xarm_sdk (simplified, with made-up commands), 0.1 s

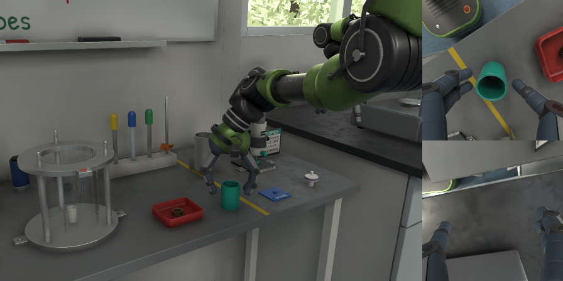R 599 -221 145, 0 0 -100, 100 0 0, 126, tips 0 -75 146, 12 74 147, -12 74 147. L 472 234 47, -3 -5 -100, 48 88 -6, 60, tips 0 39 145, 12 -38 146, -12 -38 146. Base. Camera -256 707 436, 83 -48 -31, -49 -87 3
right.set_servo_cartesian([599.2, -221.0, 144.9, -179.9, 0.0, 90.0])
right.set_gripper_position(850)
right.move_thumb(0.0, -74.8, 145.6)
right.move_index(11.5, 73.6, 146.7)
right.move_middle(-11.5, 73.6, 146.7)
left.set_servo_cartesian([471.5, 234.0, 47.3, -176.8, 0.0, 151.5])
left.set_gripper_position(402)
left.move_thumb(0.0, 38.6, 145.0)
left.move_index(11.5, -38.2, 146.2)
left.move_middle(-11.5, -37.9, 146.5)
base.move(0.0, 0.0, 0.0)

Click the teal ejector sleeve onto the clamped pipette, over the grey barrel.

right.set_servo_cartesian([599.4, -220.9, 145.0, -179.8, 0.0, 90.0])
left.set_servo_cartesian([471.5, 234.1, 47.4, -176.8, 0.0, 151.5])
left.set_gripper_position(295)
left.move_thumb(0.0, 28.7, 145.1)
left.move_index(11.5, -28.2, 146.2)
left.move_middle(-11.5, -27.9, 146.5)
base.move(0.2, -0.1, 0.0)
